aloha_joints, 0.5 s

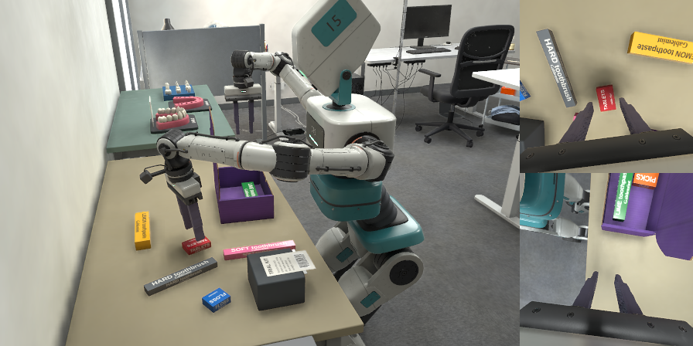R joints 144 60 -113 117 -56 101 -36, 339 -270 967, 0 0 -100, 100 2 0, 39. L joints 109 32 -107 68 113 -94 -123, 541 227 859, -12 -5 -99, 39 -92 0, 62. Torso joints 199. Base. Camera 500 1265 1482, -13 -90 -41, -99 15 -3
[1.906, 0.554, -1.866, 1.179, 1.978, -1.647, -2.155, 0.48, 2.518, 1.045, -1.973, 2.043, -0.976, 1.756, -0.631, 0.30, 0.199, 0.000, 0.000, 0.000]

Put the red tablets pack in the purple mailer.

[1.851, 0.572, -1.868, 1.216, 1.945, -1.591, -2.134, 0.46, 2.519, 1.045, -1.973, 2.043, -0.976, 1.756, -0.631, 0.30, 0.199, 0.000, 0.000, 0.000]
